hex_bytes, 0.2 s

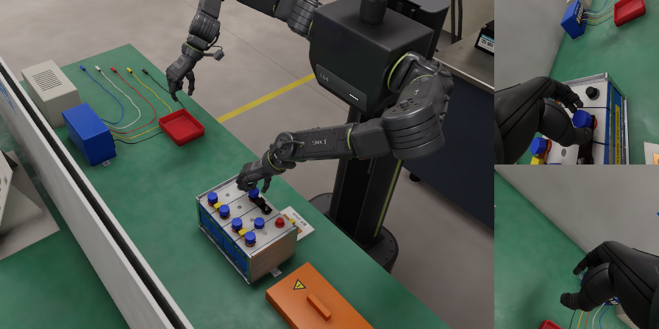R -185 787 1072, 0 100 0, -80 0 -61, 21, tips 13 16 105, 13 62 105, 5 36 62, -8 34 56, -18 33 50. L 22 895 810, 3 100 -1, 97 -3 -25, 32, tips 13 -17 104, 20 -62 105, 5 -62 106, -9 -34 55, -18 -33 49. Base. Camera 1055, 0 71 71, 100 0 0

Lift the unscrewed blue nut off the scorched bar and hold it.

7FB802802800800800BEE8008008008008008008008008008008008008008008007EA7FA7F88017F196C9B080080080080080080080080080080080080080980080E800800800
